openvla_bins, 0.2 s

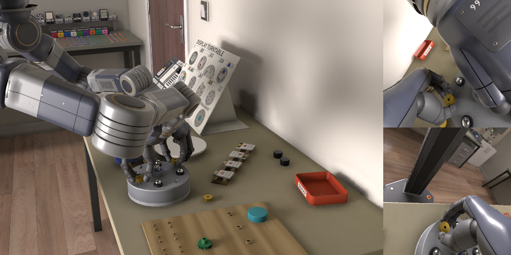R -130 124 1140, 2 93 36, -95 -9 28, 15, tips 15 31 124, 23 62 125, 7 61 125, -10 43 56, -22 42 51. L -45 86 1233, 2 93 37, -92 -13 37, 16, tips 15 -32 124, 24 -62 125, 6 -62 125, -11 -43 56, -22 -42 51. Base. Camera 596, -2 -93 -36

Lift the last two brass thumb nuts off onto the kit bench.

128 127 127 129 174 146 2 128 126 129 128 128 128 128 128 128 128 128 128 128 128 128 128 128 128 129 174 146 2 127 129 128 128 128 128 128 128 128 128 128 128 128 128 128 128 128 128
